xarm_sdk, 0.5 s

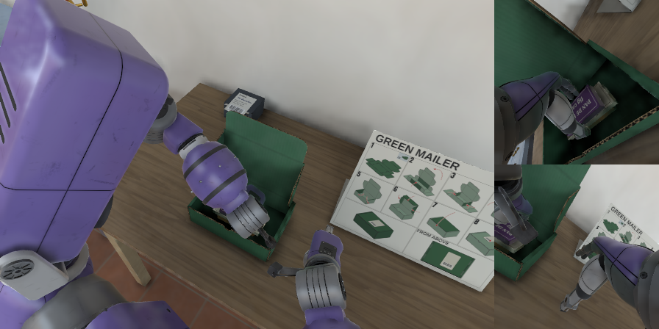R 486 -251 116, 17 4 -98, 95 25 17, 96, tips 15 -12 123, 24 104 125, 6 106 125, -10 40 66. L 489 -28 58, -8 37 -93, -98 -22 0, 73, tips 15 -3 124, 23 -91 126, 6 -90 125, -10 -40 66. Base. Camera 143 -287 788, 51 38 -77, 66 -75 6
right.set_servo_cartesian([486.0, -251.0, 116.4, 170.0, 0.0, 104.7])
right.set_gripper_position(850)
right.move_thumb(14.8, -12.0, 122.5)
right.move_index(23.8, 104.0, 124.9)
right.move_middle(6.3, 106.3, 125.1)
right.move_ring(-9.7, 40.0, 66.3)
left.set_servo_cartesian([488.6, -27.8, 58.5, -180.0, 22.2, -77.2])
left.set_gripper_position(642)
left.move_thumb(15.1, -3.0, 124.4)
left.move_index(23.2, -90.7, 125.6)
left.move_middle(5.9, -90.3, 125.4)
left.move_ring(-10.0, -40.3, 65.6)
base.move(0.0, 0.0, 0.0)

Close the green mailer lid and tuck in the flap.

right.set_servo_cartesian([486.0, -250.9, 116.5, 170.0, 0.0, 104.7])
right.move_thumb(14.9, -12.1, 122.5)
right.move_index(24.1, 105.5, 124.3)
right.move_middle(6.6, 106.8, 125.6)
right.move_ring(-10.0, 40.4, 66.7)
left.set_servo_cartesian([488.7, -27.3, 117.0, -179.9, 22.2, -77.2])
left.set_gripper_position(638)
left.move_thumb(15.4, -3.3, 124.4)
left.move_index(23.2, -91.2, 125.5)
left.move_middle(5.9, -90.1, 125.4)
left.move_ring(-10.0, -40.1, 65.6)
base.move(0.0, -0.2, 0.0)
